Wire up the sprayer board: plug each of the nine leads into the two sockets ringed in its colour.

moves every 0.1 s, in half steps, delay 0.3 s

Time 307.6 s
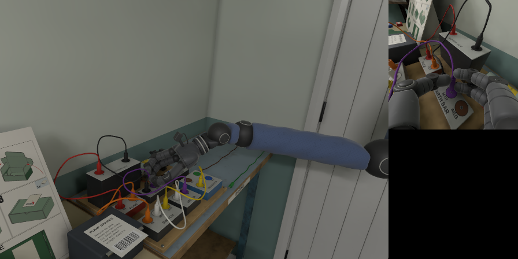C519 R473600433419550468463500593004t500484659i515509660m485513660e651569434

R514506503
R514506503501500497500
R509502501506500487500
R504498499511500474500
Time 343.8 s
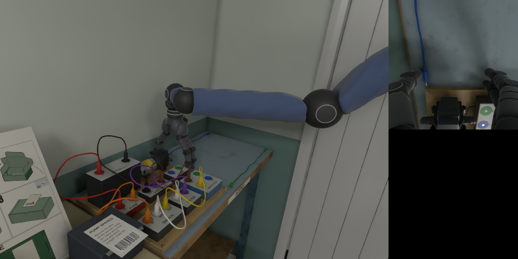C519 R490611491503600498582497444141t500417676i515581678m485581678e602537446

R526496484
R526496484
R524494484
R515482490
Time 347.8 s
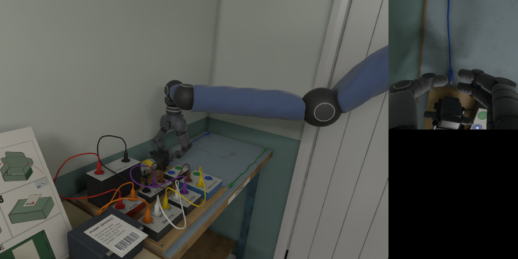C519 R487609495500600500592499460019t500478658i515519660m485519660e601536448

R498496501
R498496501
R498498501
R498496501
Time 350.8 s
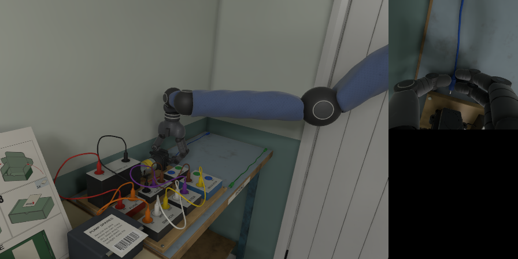C519 R485616497500600500595500470006t500484658i515512660m485513660e600535446

Ri500496501
Ri500496501
Rt500501500i500501500
Rt500504499i500499499m500498499
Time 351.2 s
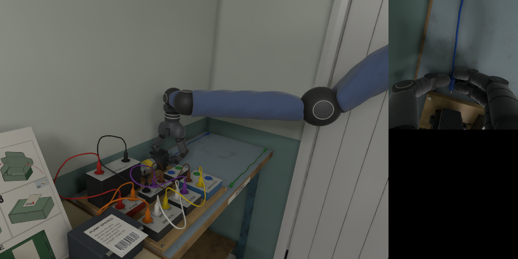C519 R485616497500600500595500470007t500482658i515509660m485513659e600535446

Rt500507498i500497498m500496499
Rt500508496i500495497m500494497
Rt500507497m500494498
Ri500494498
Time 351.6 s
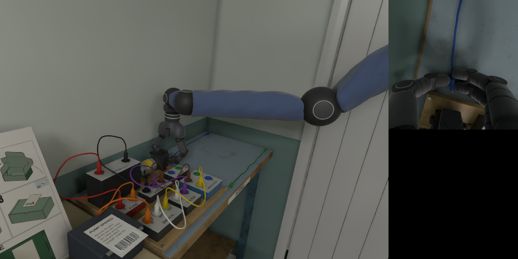C519 R485616497500600500595500470006t500482658i515507660m485514660e600535446

hold
hold
R503492497
R503484497
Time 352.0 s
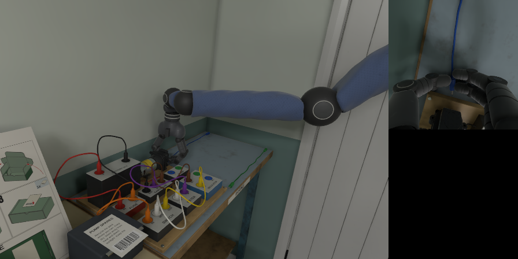C519 R485616497500600500595500470003t500484658i515507659m485513659e600535446

R506470498500496500500
R507456497501488502500t500507496i500493496m500494497
R511434496503480503500
R516410492504476505500
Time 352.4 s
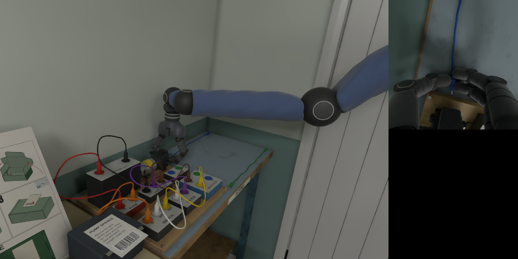C519 R485615497500600500595500470003t500484658i515507660m485513660e600535447

R522398485504472509500
R524394478506466510500
R529398469509464512500
R534402461512462515500e556536510
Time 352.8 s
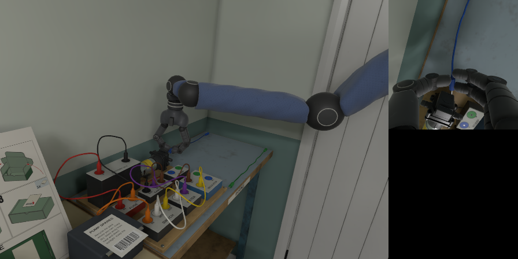C519 R487602496497600502599503483003t500484658i515507660m485512660e607540451

R539410451515458518500e564544499
R544418442519454521500e568546493
R549432434521452522500e575550484
R552446424523450525500e585552469
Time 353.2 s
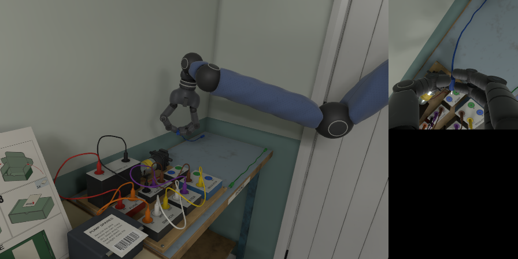C519 R493580489486599507599513511003t500484658i515507660m485512660e620549456

R551468416525450527500e596556454
R551490409528452528500
R546516409530454527500
R542538415531456529500
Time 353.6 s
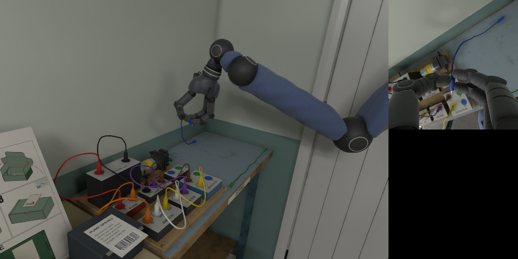C519 R503565475465593514584525548003t500484658i515507660m485512660e639560455

R532564427531458529500
R525582443530462527500e624534344
R517586466527468526500e612518390
R513584484527472526500
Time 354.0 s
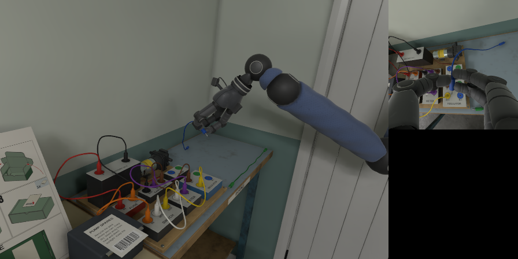C519 R512567456442580516556525579003t500484658i515507660m485512660e665572441

R510574498527474526500
R509560507526476522500
R508540510520482518500
R505524509516488513500
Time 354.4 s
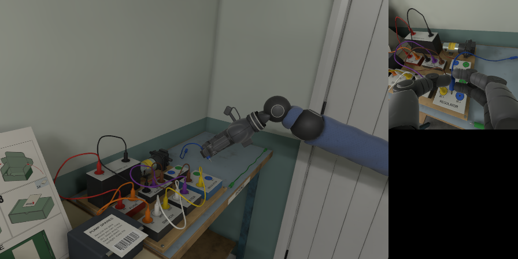C519 R516584448424564515530513594003t500484658i515507660m485512660e689577420

R503510503509494507500t500506498i500494497m500495498
Rt500505498i500495497m500496498
hold
hold
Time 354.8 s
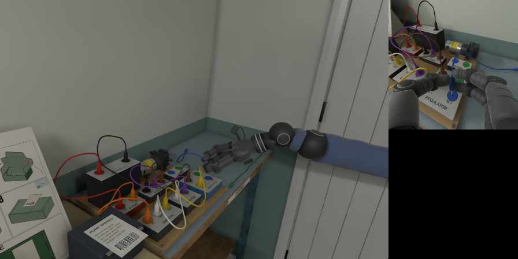C519 R517594450415551513516501599003t500484658i515507660m485512660e700577425

R500508500
R500518500i500495498m500496498
R499516498i500496498
R499510498t500504498
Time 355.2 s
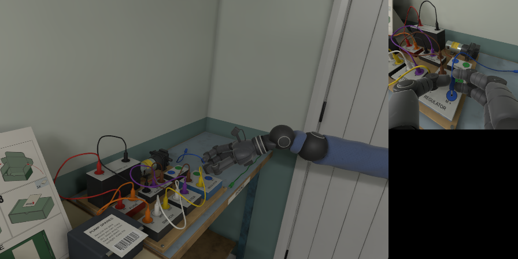C519 R517594450415550513515500599003t500484658i515507660m485513660e701577426

R499506498
R499502498
R506498498
R512496497
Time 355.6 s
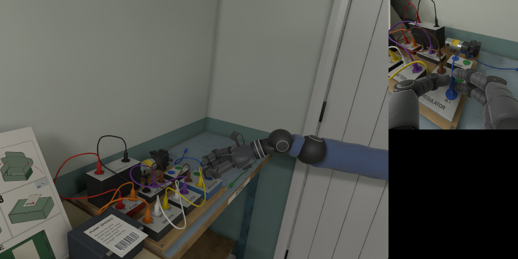C519 R516598451415550513515500599003t500484658i515507661m485513660e701577426

R514496497m500497499
R513496495t500504499i500496498
R513498495
R514500497t500505498i500496498m500497499
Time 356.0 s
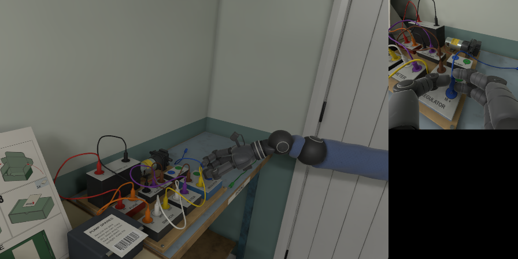C519 R517599451415550513515500599003t500484658i515507661m485512660e701577425

R514504497i500495497m500496498
R514506497t500506497
R514506497i500494497
R514506497499500498500
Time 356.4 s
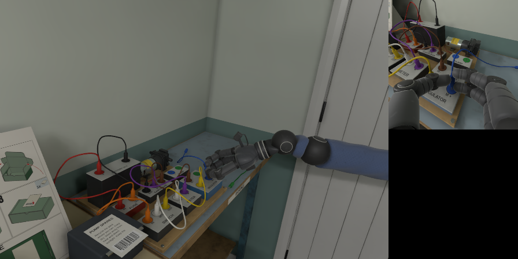C519 R520598450414550513515500599003t500484659i515507661m485511660e704577425

R510504498499500486500e489500515
R504500499495500472500
R500498500495500465500
R500498500495500465500t500507496m500499500
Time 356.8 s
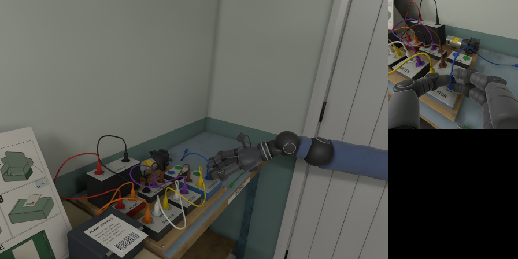C519 R522599450415550513515500599001t500484660i515507661m485508658e706577424

R502498499495500465500
R502498499495500465500
R502498499495500465500
R500498500495500465500
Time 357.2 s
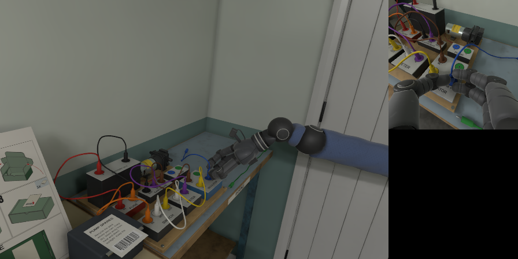C519 R522599450428569511515500599001t500484660i515507660m485508658e696577427

R501506497498500477500
R502514499
R504522500
R504528500
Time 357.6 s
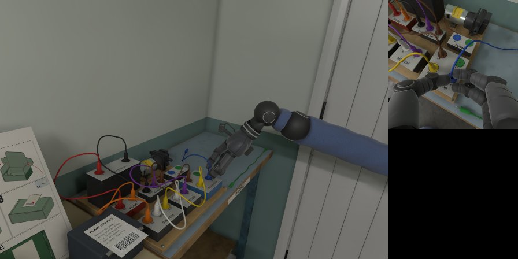C519 R523599450448585508515500599001t500483660i515507659m485507658e681576424

R502532499
R501530497
R504530499
hold
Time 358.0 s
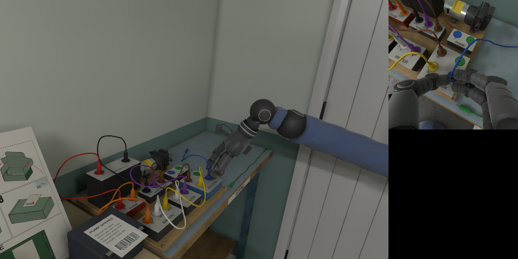C519 R523601450450586508515500599001t500483659i515507658m485507658e679576425

hold
R505518496
R505508496t500506497i500497502m500502500
R505504496t500501499i500505503m500507501
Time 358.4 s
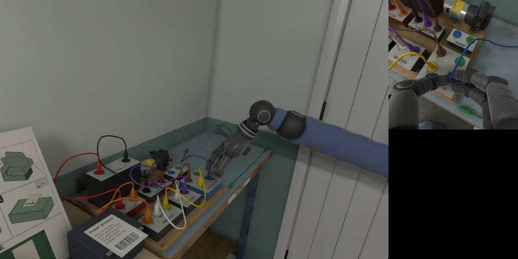C519 R522601450450586508515500599001t500483659i515507657m485507658e679576424

R505504496t500496500i500512503m500512502
R504502499t500494500i500513503m500511502
R506498498t500494500i500514504
R510488498t500497500i500511503
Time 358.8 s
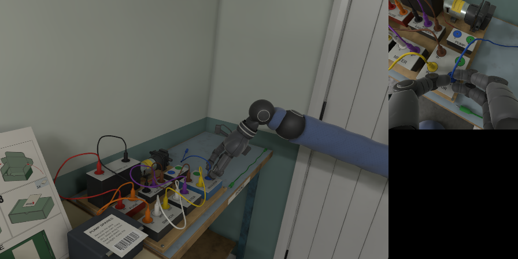C519 R523601450450587507515500599002t500484659i515507657m485509658e679576424

R516474496i500503501
R517460500i500499500
R513446512503496497500t500501500
R500438543514486486500
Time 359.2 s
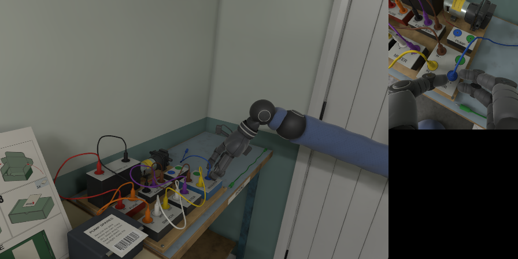C519 R524600450451587508515500599020t500478659i515522660m485520660e680576425

R486440574522474474500
R472458599526464466500e383474541
R463476604525456465500e378466539
R460492606519452467500
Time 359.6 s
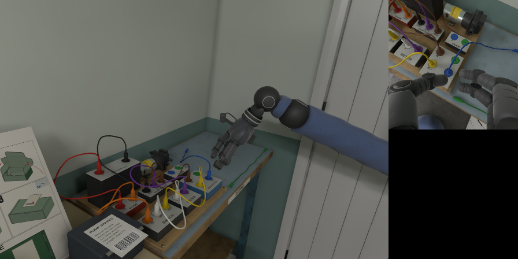C519 R526590454454588509510495599020t500478659i515521660m485520661e676576426

R460502601512448472500
R464510594510444477500
R463516592507442480500
R463524592502442484500
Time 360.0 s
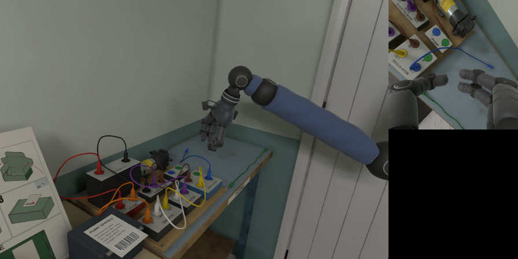C519 R519585477473595514475479595020t500478659i515521660m485520661e652569434

R462530590500442485500
R463540585500442485500
R465546580499442486500
R473552564499442486500
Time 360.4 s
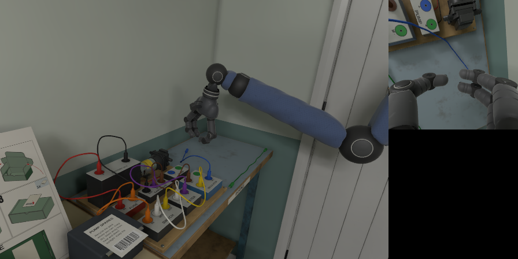C519 R510590499484598508434483573020t500478659i515521660m485520661e632559441

R480552547499446486500
R490542525500462489500
R499526509500480494500
R504512499499490498500
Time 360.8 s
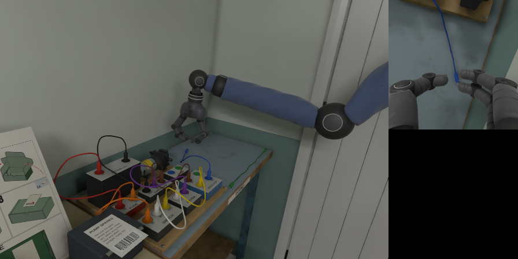C519 R502601516494600501407494536020t500478659i515521660m485520661e617546458

R501498497
hold
hold
hold
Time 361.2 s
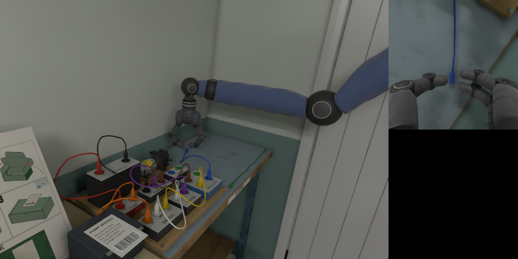C519 R501609520501600500401501517020t500478659i515521660m485520661e614540466

hold
R501496497
R500496496
hold
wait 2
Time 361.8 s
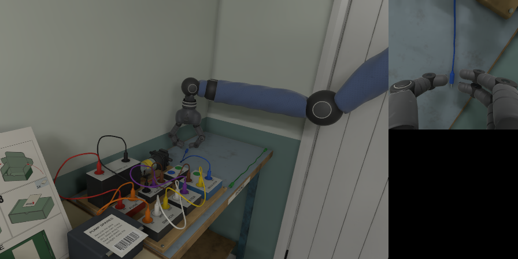C519 R501609520500600500401500517020t500478659i515521660m485520661e614540466

R504508500500502500500
R508520503
R508524503
R504520499501502502500
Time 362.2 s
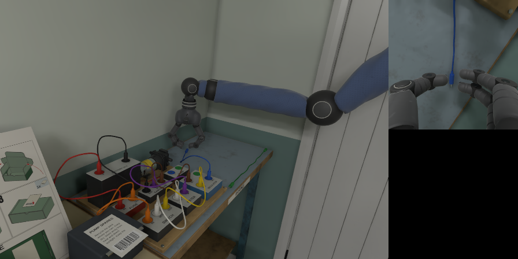C519 R501609520500600500401500517020t500478659i515521660m485520661e614540466

R502518495
R500512496
R501504497
hold
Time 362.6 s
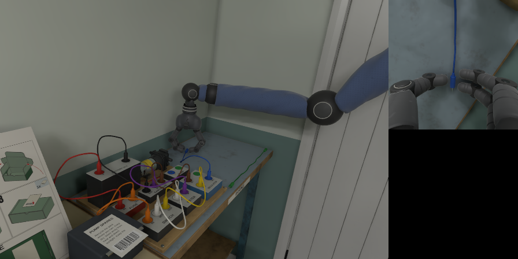C519 R502615520500600500402500519020t500478659i515521660m485520661e615540468

Rm500501500
hold
Rt500503500i500496500m500496500
Rt500504500i500495500m500495500
Rt500504500i500495500
Rt500504500i500495500m500495500
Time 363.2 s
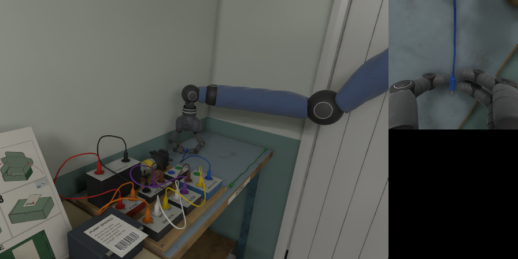C519 R501616520500600500402500519019t500479658i515520660m485520660e616540469

Ri500495500m500495500
Rt500503500i500495500
Rt500498500i500495500m500501500
Ri500495500m500501500
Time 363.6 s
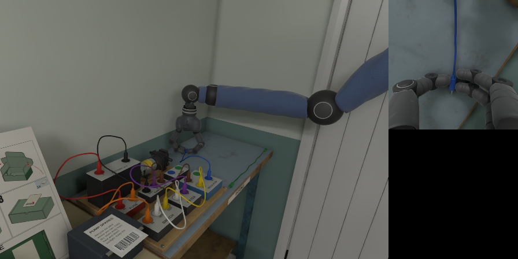C519 R501616520500600500402500519008t500483658i515514660m485514660e616540469

Ri500495500
Ri500495500
Ri500495500
Ri500495500
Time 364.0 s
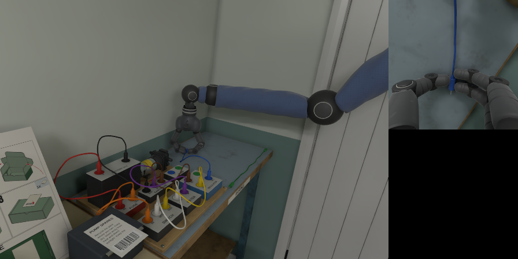C519 R501616520500600500402500519007t500482658i515509660m485514660e616540469

Rt500503499i500499499m500499499
Rt500506498i500498498m500496499
Rt500509497i500496497m500494498
Ri500495497
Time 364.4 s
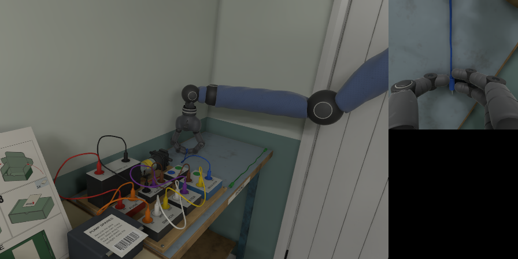C519 R501616520500600500402500519006t500481658i515506660m485514660e616540469

hold
Rt500507496i500494497m500494497
hold
hold
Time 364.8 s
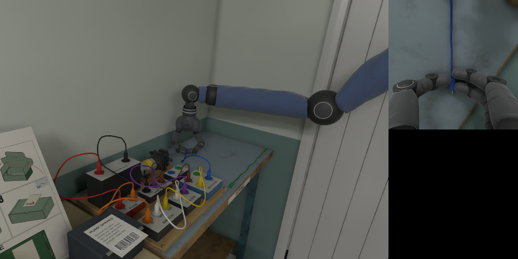C519 R501616520500600500402500519003t500484658i515507660m485513660e616540469

R503492497
R503482497
R505470496503504501500
R507460495504510505500
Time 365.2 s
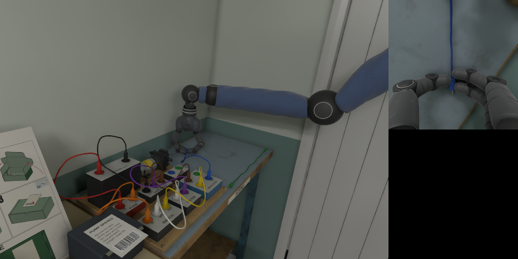C519 R502616520500600500402500519003t500484658i515507660m485513660e616540469

R511436489506520510500
R515412483510528513500
R518400476513532516500
R519398471514534518500
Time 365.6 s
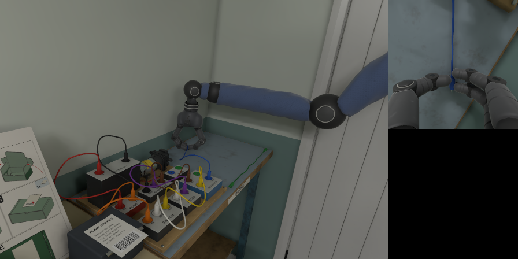C519 R502610520497600502403497524002t500484658i515507660m485512659e617543466

R518400465512532519500e528528468
R517400461510530520500
R515404456508528520500
R513404450506526521500
